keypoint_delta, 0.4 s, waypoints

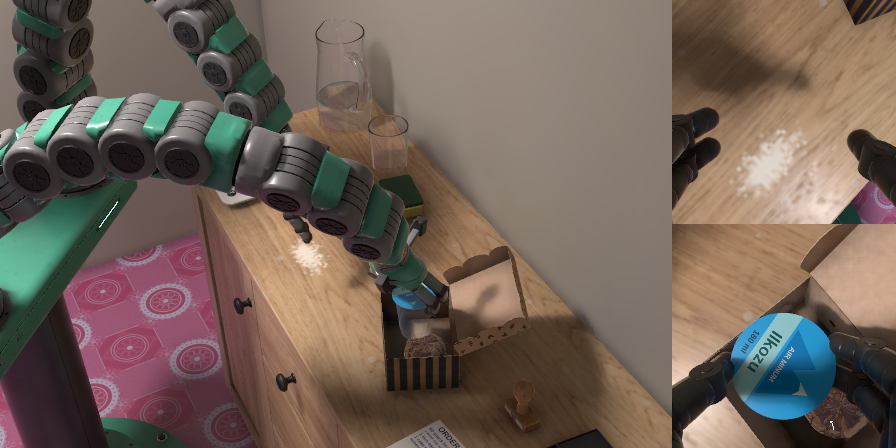R 58 1140 1234, 24 90 35, 82 0 -58, 58, tips 0 -39 146, 12 37 147, -12 34 146. L -94 1119 1425, 38 91 -18, -42 0 -91, 89, tips 0 54 145, 12 -52 147, -12 -53 146. Camera 1234, -4 62 78, 100 6 0

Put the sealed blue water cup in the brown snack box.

R500508501495502501502501496t500499500i500501500m500501500 L501500499498501496501500505t500500500i500499500m500500500
